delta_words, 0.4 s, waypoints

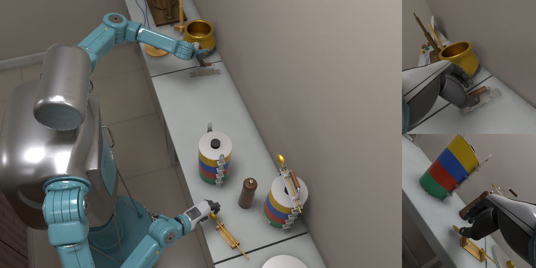R 39 1184 463, 40 89 21, 70 -45 55, 22, tips 15 28 125, 21 65 125, 4 65 125. L 19 1160 1181, 42 91 6, 15 0 -99, 33, tips 15 -23 124, 21 -70 125, 4 -71 125. Base. Camera 1247, 1 83 56, 100 -1 0

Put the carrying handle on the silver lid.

R open 1t500499500i500500500m500499500 L right 11 down 21 away 2 tipaway 0 open 1t500500500i500500500m500500500 B500500500
